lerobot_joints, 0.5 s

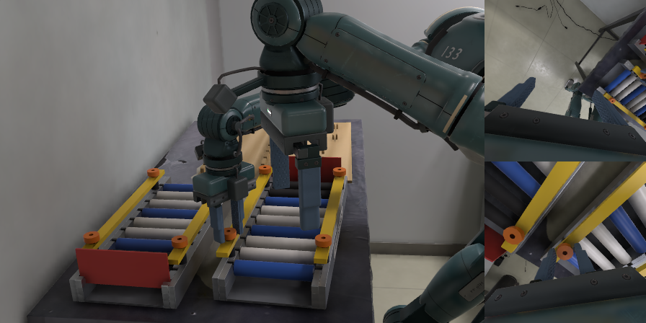R joints 81 -22 -82 35 -104 90 94, 508 145 100, 0 0 -100, -60 -80 0, 36. L joints 132 83 -104 101 -79 116 -139, 355 459 310, -1 0 -100, 35 -93 0, 110. Torso joints 326. Base. Camera 294 1087 590, 18 -92 -35, -98 -17 -6
{"right_j1.pos": 81.4, "right_j2.pos": -22.0, "right_j3.pos": -81.9, "right_j4.pos": 35.1, "right_j5.pos": -103.7, "right_j6.pos": 90.0, "right_j7.pos": 93.6, "right_grip.pos": 32, "left_j1.pos": 131.6, "left_j2.pos": 82.8, "left_j3.pos": -104.4, "left_j4.pos": 101.4, "left_j5.pos": -79.0, "left_j6.pos": 115.6, "left_j7.pos": -138.8, "left_grip.pos": 100, "t1.pos": 326.4, "forward.pos": 0.0, "left.pos": 0.0, "turn_left.pos": 0.0}

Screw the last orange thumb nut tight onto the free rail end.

{"right_j1.pos": 82.5, "right_j2.pos": -22.1, "right_j3.pos": -84.5, "right_j4.pos": 34.9, "right_j5.pos": -100.7, "right_j6.pos": 89.2, "right_j7.pos": 30.4, "right_grip.pos": 32, "left_j1.pos": 131.6, "left_j2.pos": 82.8, "left_j3.pos": -104.4, "left_j4.pos": 101.4, "left_j5.pos": -79.0, "left_j6.pos": 115.6, "left_j7.pos": -138.8, "left_grip.pos": 100, "t1.pos": 326.4, "forward.pos": 0.0, "left.pos": 0.0, "turn_left.pos": 0.0}
